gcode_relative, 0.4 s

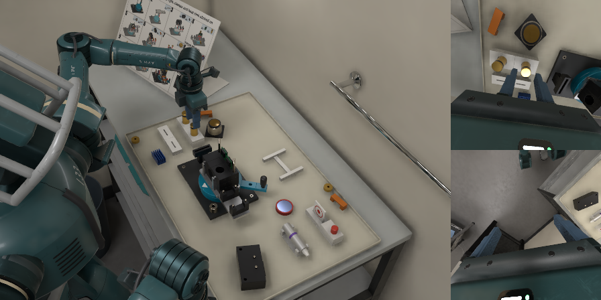R 371 -189 1168, 0 0 -100, 0 100 0, 110. L 243 550 941, 0 -1 -100, 57 -82 0, 36. Base. Camera 469 -504 1935, -8 69 -72, 99 12 0

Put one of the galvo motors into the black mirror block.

T2 G91 G1 X0.3 Y0.3 Z-24.4 A0.0 B-0.3 C0.0 S35.8
